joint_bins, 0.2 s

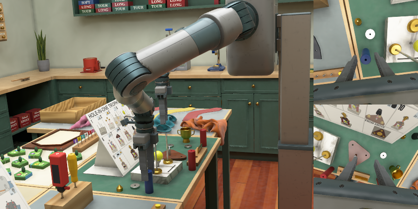R joints 78 33 -107 120 -111 76 -99, 463 -118 168, 0 0 -100, 18 -98 0, 56. L joints 66 56 -112 124 53 -65 80, 394 290 74, 0 0 -100, 1 -100 0, 57. Torso joints 875. Base. Camera -126 1547 642, 34 -91 -22, -94 -34 -6

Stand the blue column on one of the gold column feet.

128 128 128 128 128 128 128 112 128 128 128 128 128 128 128 34 128 128 128 128
